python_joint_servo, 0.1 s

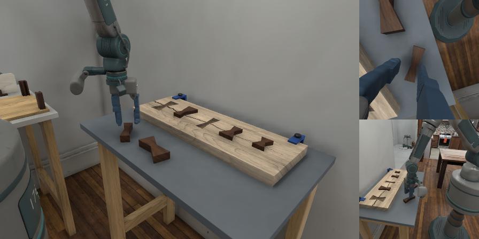R joints -37 43 115 -1 21 -29, 423 292 56, 1 0 -100, -92 39 -1, 44. Torso joints 245. Base. Camera 248 -459 405, 43 80 -41, 89 -46 2
arm.servo_j([-0.644, 0.757, 2.002, -0.019, 0.371, -0.510])
arm.gripper.move(0.044)
torso.move(0.245)
base.move(0.000, 0.000, 0.000)

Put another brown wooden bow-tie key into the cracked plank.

arm.servo_j([-0.643, 0.767, 1.996, -0.017, 0.368, -0.511])
